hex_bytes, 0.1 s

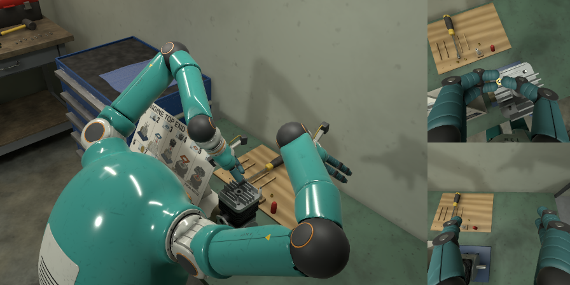R 291 677 815, 49 72 49, 71 0 -70, 126, tips 0 -75 146, 12 74 147, -12 74 147. L 84 776 871, 49 86 18, 30 3 -95, 3, tips 0 12 130, 12 -7 130, -12 -8 132. Base. Camera 1017, 0 60 80, 100 0 0

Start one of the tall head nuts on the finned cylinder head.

8008008008008008000008008008008008008008008008007FA7FD819800800800FFF800800800800800800800800800800800800
